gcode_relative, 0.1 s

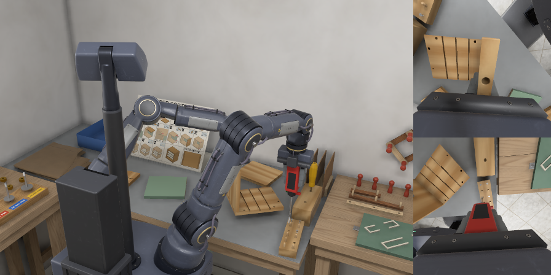R 384 -414 236, 1 0 -100, 0 -100 0, 42. L 427 -176 158, -1 0 -100, -60 80 1, 15. Base. Camera -900 -705 1019, 81 39 -43, 43 -90 0

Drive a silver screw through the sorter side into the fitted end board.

T1 G91 G1 X0.0 Y0.0 Z0.0 A0.0 B0.0 C0.0 S31.8
T2 G91 G1 X5.2 Y0.5 Z1.6 A-0.1 B0.0 C5.8 S0.0
